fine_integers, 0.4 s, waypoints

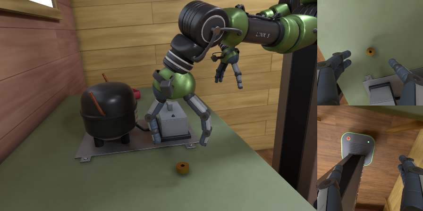R 160 -156 910, 0 0 -100, 26 -97 0, 126, tips 0 -75 146, 12 74 147, -12 74 147. L 486 346 932, -3 19 -98, 91 -41 -10, 87, tips 0 53 145, 12 -52 146, -12 -52 146. Base. Camera 564 766 1154, -8 -94 -32, -99 11 -8
16010,-15594,91035,31146,4067,21,12610,0,-7484,14559,1151,7363,14674,-1152,7363,14674,48649,34565,93212,-24962,-16016,-1173,8741,0,5286,14512,1151,-5162,14623,-1152,-5166,14633,0,0,0

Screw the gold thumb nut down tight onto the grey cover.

16014,-15573,91037,31150,4067,30,12610,0,-7484,14560,1152,7361,14675,-1152,7361,14675,48727,35600,92069,-23877,-19643,452,8804,0,5312,14510,1152,-5171,14615,-1152,-5175,14625,11,-12,-3
